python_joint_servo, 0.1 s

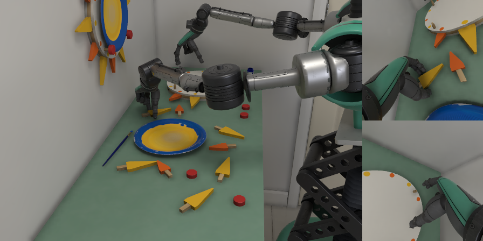R joints 87 25 -57 44 54 -75 16, 723 -260 82, -20 0 -98, 98 -4 -20, 96, tips 16 -12 123, 23 106 124, 7 106 125, -10 40 66, -21 39 60. L joints 90 28 -87 59 96 -48 -22, 685 108 15, 0 0 -100, -68 73 0, 51, tips 15 -14 125, 24 -80 125, 6 -80 125, -10 -40 66, -22 -39 60. Torso joints 191. Base. Camera 18 1131 603, 42 -78 -46, -89 -46 -3
right.servo_j([1.525, 0.431, -0.987, 0.768, 0.942, -1.309, 0.279])
right.gripper.move(0.096)
right.move_thumb(0.016, -0.012, 0.123)
right.move_index(0.023, 0.106, 0.124)
right.move_middle(0.007, 0.106, 0.125)
right.move_ring(-0.010, 0.040, 0.066)
right.move_little(-0.021, 0.039, 0.060)
left.servo_j([1.567, 0.497, -1.514, 1.026, 1.676, -0.842, -0.392])
left.gripper.move(0.051)
left.move_thumb(0.015, -0.014, 0.125)
left.move_index(0.024, -0.080, 0.125)
left.move_middle(0.006, -0.080, 0.125)
left.move_ring(-0.010, -0.040, 0.066)
left.move_little(-0.022, -0.039, 0.060)
torso.move(0.191)
base.move(0.000, 0.000, 0.000)

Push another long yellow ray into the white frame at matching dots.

right.servo_j([1.526, 0.429, -0.987, 0.765, 0.942, -1.309, 0.277])
right.move_thumb(0.016, -0.013, 0.123)
right.move_index(0.024, 0.105, 0.124)
right.move_ring(-0.010, 0.040, 0.065)
right.move_little(-0.021, 0.039, 0.059)
left.servo_j([1.569, 0.493, -1.517, 1.020, 1.675, -0.853, -0.392])
left.move_index(0.024, -0.080, 0.126)
left.move_middle(0.006, -0.081, 0.126)
left.move_little(-0.022, -0.039, 0.059)
